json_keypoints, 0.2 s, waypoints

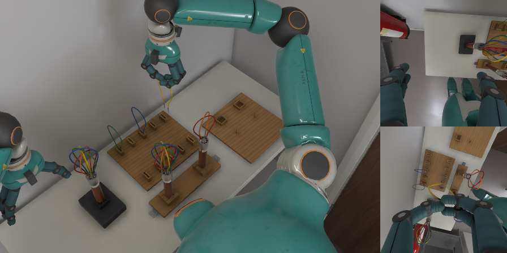R 453 -200 387, 2 2 -100, -95 -32 -3, 0, tips 0 -7 129, 12 4 130, -12 3 130. L 430 209 352, 2 1 -100, 0 -100 -1, 126, tips 0 75 145, 12 -74 147, -12 -74 147. Base. Camera -105 275 1155, 42 -43 -80, -72 -70 0
{"right": {"points": [450.5, -201.7, 506.9, 462.6, -196.5, 387.2, 443.7, -202.9, 386.7], "thumb": [0.0, -6.9, 128.8], "index": [11.5, 4.0, 130.2], "middle": [-11.5, 2.6, 130.1]}, "left": {"points": [428.0, 207.8, 471.7, 430.0, 135.7, 351.1, 429.9, 281.8, 352.3], "thumb": [0.0, 75.1, 145.4], "index": [11.5, -74.0, 146.6], "middle": [-11.5, -74.0, 146.6]}, "base": [0.0, 0.0, 0.000]}

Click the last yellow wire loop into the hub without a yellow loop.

{"right": {"points": [416.2, -216.8, 542.9, 427.0, -211.9, 423.1, 407.9, -217.6, 422.8], "thumb": [0.0, -4.7, 127.6], "index": [11.5, 1.7, 128.6], "middle": [-11.5, 1.7, 129.7]}, "left": {"points": [428.1, 207.9, 471.7, 430.1, 136.0, 351.1, 430.0, 282.0, 352.4]}, "base": [-0.1, -0.2, 0.000]}
